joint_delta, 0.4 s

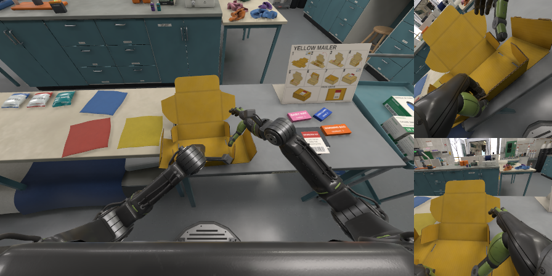R joints 22 34 -32 115 33 -59 64, 497 -89 940, 11 63 -77, 99 -13 3, 96, tips 15 -36 106, 21 130 107, 4 130 108, -13 131 105, -30 124 85. L joints 17 11 -49 117 -4 -99 50, 381 25 852, -8 -1 -100, -100 0 8, 0, tips 16 -43 122, 19 -56 124, 4 -55 124, -12 -54 121, -27 -54 109. Torso joints 470. Base. Head 0 54. Camera 95 -1 1429, 59 0 -81, 0 -100 0

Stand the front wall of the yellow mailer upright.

R500500500501500499500500t500500500i500500500m500500500r500501500l500501499 L539500506468582472500500t504467480i501520490m501510496r500502499l500500500 B500500500
